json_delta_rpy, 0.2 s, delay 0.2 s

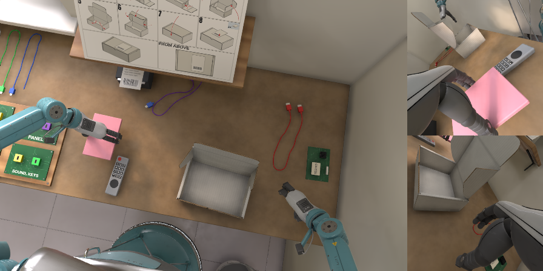R 371 -469 123, 0 0 -100, 82 57 0, 72, tips 15 3 124, 21 91 126, 4 90 125. L 509 181 71, 0 0 -100, 8 100 0, 96, tips 15 9 124, 21 -102 125, 4 -102 125. Base. Camera 292 -204 1286, 22 3 -98, 15 -99 0

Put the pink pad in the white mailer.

{"right": {"position": {"x": 7.9, "y": 6.7, "z": 0.1}, "rotation": {"roll": 0.0, "pitch": 0.0, "yaw": 1.5}}, "left": {"grip": 0.85}, "base": {"forward": 0.0, "left": 0.0, "turn_left": -0.9}}
